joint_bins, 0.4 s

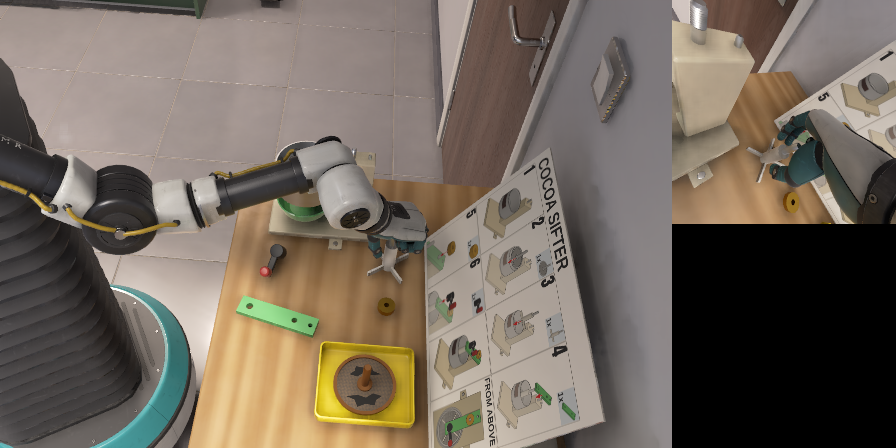R joints 40 17 57 19 -61 -10, 635 -385 63, 0 0 -100, 100 0 0, 38, tips 15 20 125, 24 73 125, 6 73 125, -10 40 66, -21 39 60. Torso joints 404. Base. Camera 244 -880 924, 30 53 -79, 90 -44 4

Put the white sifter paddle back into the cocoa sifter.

128 128 128 128 128 128 37 128 138 127 128 119 128 128 118 128 128 128 128 128 128 128 128 128 128 128
